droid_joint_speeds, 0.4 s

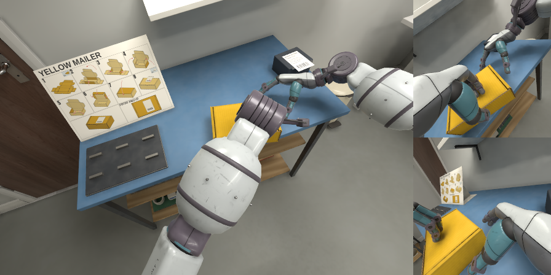R joints 55 27 -27 67 89 -60 -5, 812 -138 824, -25 72 -64, 94 33 0, 117, tips 22 -9 153, 30 127 154, 5 128 154. L joints 59 25 -51 105 25 -77 34, 711 -13 870, 2 -1 -100, -93 36 -2, 43, tips 21 -26 153, 30 -89 155, 6 -90 154. Torso joints 498. Base. Camera 377 206 1426, 55 -8 -83, -33 -94 -12

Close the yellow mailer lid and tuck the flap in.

[-0.09, 0.18, 0.10, 0.16, 0.09, -0.10, 0.02, 0.29, 0.001, 0.034, 0.001, 0.000, -0.036, 0.002, 0.000, -0.034, 0.001, -0.23, 0.06, -0.01, 0.18, -0.45, 0.40, 0.13, 0.64, 0.000, 0.000, 0.000, 0.000, 0.000, -0.003, 0.000, 0.000, 0.000, 0.000, 0.000, 0.000, 0.000]
